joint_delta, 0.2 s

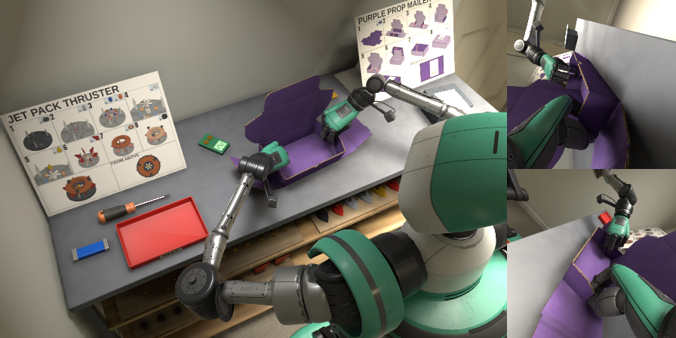R joints 72 43 -65 84 102 -69 -67, 546 -114 34, 15 6 -99, -10 99 4, 0, tips 15 47 122, 23 51 124, 5 50 124, -10 40 60, -21 40 54. L joints 54 53 -57 110 68 -43 -51, 546 104 25, 58 -1 -81, -5 100 -4, 0, tips 14 -41 124, 22 -53 125, 6 -52 125, -10 -43 56, -22 -42 51. Torso joints 238. Base. Camera -149 503 1035, 55 -27 -79, -43 -90 1

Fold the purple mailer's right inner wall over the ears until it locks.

R493498500493500503491500t501505498i499498499m500496498r500501497l500500499 L499497498495501500497500t508474488i498514494m500512493r500500499l501501501 B500500500
